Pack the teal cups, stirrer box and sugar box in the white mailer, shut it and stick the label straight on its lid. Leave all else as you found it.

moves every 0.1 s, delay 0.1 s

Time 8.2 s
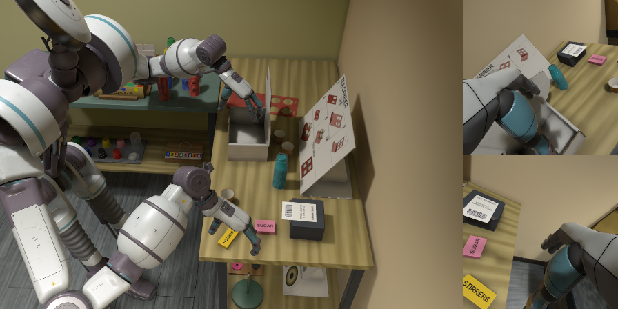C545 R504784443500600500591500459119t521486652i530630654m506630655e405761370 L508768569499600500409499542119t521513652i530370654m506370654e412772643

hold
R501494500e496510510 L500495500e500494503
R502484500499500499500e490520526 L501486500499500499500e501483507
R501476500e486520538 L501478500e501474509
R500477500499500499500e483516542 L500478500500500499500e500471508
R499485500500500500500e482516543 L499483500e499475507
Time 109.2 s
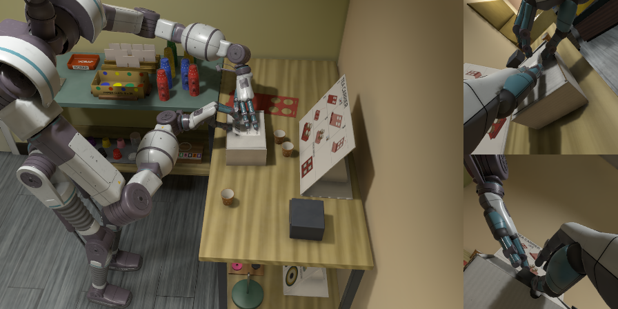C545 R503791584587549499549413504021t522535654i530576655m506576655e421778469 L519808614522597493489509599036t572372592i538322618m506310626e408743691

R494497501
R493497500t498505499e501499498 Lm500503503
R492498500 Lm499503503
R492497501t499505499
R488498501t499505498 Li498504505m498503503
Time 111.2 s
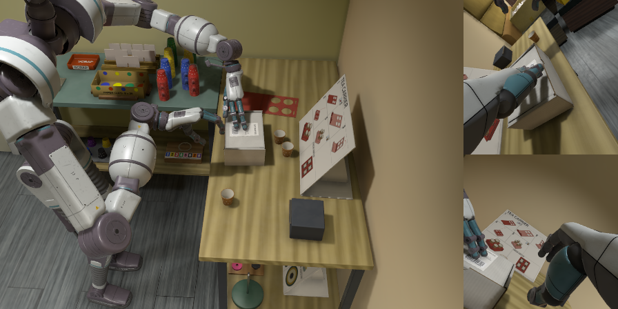C545 R483773545563578498578437504070t521512653i530603655m506603654e412767431 L508803615520598510489492599036t572372592i537322619m505309624e405734697

L500490501
R501500500 L501483503501500500500m502500500
R500500500500500500500 L501479508499500500500m500501500
L500476516497500500500
L499476525495500499500m499500500
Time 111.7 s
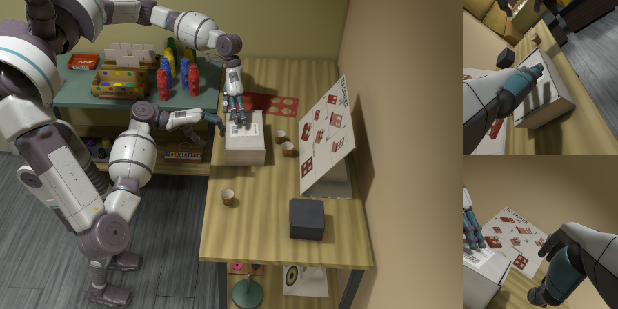C545 R483772544562578498578438504070t521512653i530603655m506603654e412767431 L508795617520598509489493599035t572372592i538323619m507311626e404728700

L498480530495500499500m500499499
L498485533494500500500
L497488537494500500500
L496490538495500500500
L496493530496500500500
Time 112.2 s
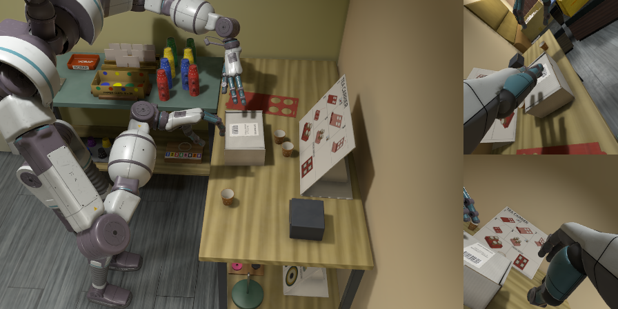C545 R483772544562578498578438504070t521512653i530603655m506603654e412767431 L507786634521598499489504599035t572372592i538323619m506310625e395715708

L497496520497500500500
L498499510
L500500503
hold
hold
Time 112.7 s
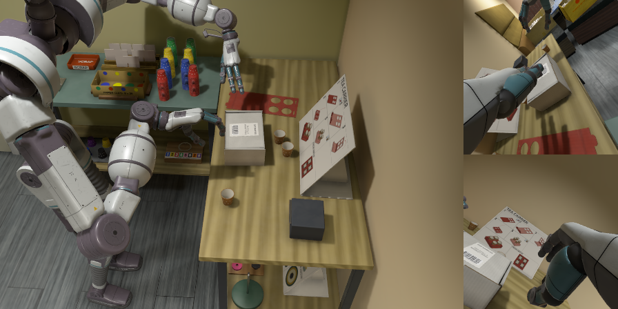C545 R483772544562578498578438504070t521512653i530603655m506603654e412767431 L506784642521598495489507599035t572372592i538323619m506310625e393711709

hold
hold
hold
hold
hold
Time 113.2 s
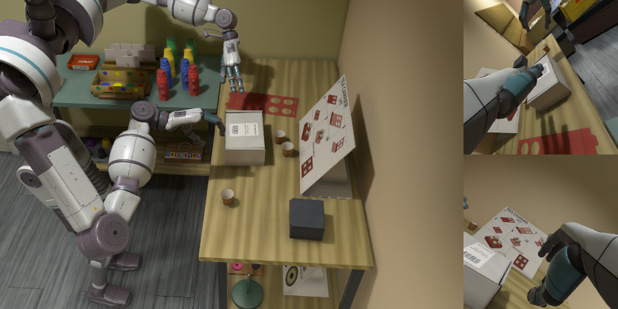C545 R483772544562578498578438504070t521512653i530603655m506603654e412767431 L506784642521598495489507599035t572372592i538323619m506310625e393711709

hold
hold
hold
hold
hold
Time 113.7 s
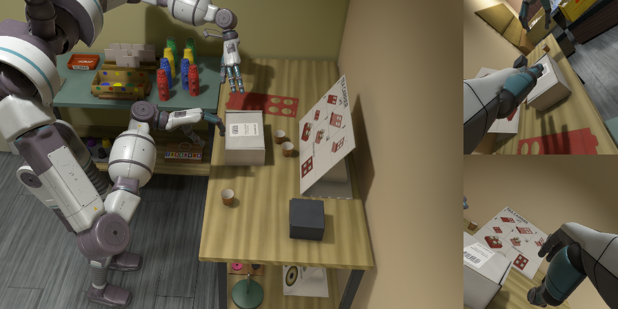C545 R483772544562578498578438504070t521512653i530603655m506603654e412767431 L506784642521598495489507599035t572372592i538323619m506310625e393711709

done
